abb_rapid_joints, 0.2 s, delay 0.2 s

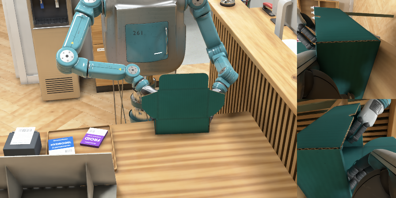R joints 60 31 -95 110 -3 -48 23, 469 -11 859, 66 -7 -75, 23 97 12, 33, tips 14 23 124, 20 71 125, 4 71 124. L joints 9 22 -6 101 64 -60 -106, 491 197 829, 69 -7 -72, 7 100 -4, 3, tips 11 -41 122, 20 -59 124, 4 -60 124. Torso joints 329. Base. Camera 2027 -306 1913, -84 14 -52, 17 99 -1
T_ROB_R: MoveAbsJ [60.4,30.6,-95.1,110.4,-3.5,-47.9,23.1], vmax, fine, tool0;
T_ROB_R: g_MoveTo 33.4;
T_ROB_R: Set_thumb [14.3,22.6,123.7];
T_ROB_R: Set_index [20.4,70.9,125.0];
T_ROB_R: Set_middle [4.1,71.3,124.1];
T_ROB_L: MoveAbsJ [8.9,22.4,-6.1,101.1,63.6,-59.7,-106.4], vmax, fine, tool0;
T_ROB_L: g_MoveTo 3.4;
T_ROB_L: Set_thumb [11.1,-41.2,121.5];
T_ROB_L: Set_index [19.8,-58.8,123.7];
T_ROB_L: Set_middle [3.9,-60.5,123.9];
Set_torso [329.3];
Set_base [0.0,0.0,0.0];

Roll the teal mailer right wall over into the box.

T_ROB_R: MoveAbsJ [61.7,29.5,-96.2,109.4,-1.4,-48.9,21.3], vmax, fine, tool0;
T_ROB_R: g_MoveTo 18.4;
T_ROB_R: Set_thumb [15.3,30.6,122.7];
T_ROB_R: Set_index [21.4,67.9,124.0];
T_ROB_R: Set_middle [4.1,72.3,124.1];
T_ROB_L: MoveAbsJ [9.2,22.2,-6.6,98.8,64.0,-59.6,-107.9], vmax, fine, tool0;
T_ROB_L: g_MoveTo 0.0;
T_ROB_L: Set_thumb [18.8,-64.5,110.3];
T_ROB_L: Set_index [19.9,-42.7,117.2];
T_ROB_L: Set_middle [4.6,-52.3,120.7];
Set_base [-0.1,0.1,0.0];
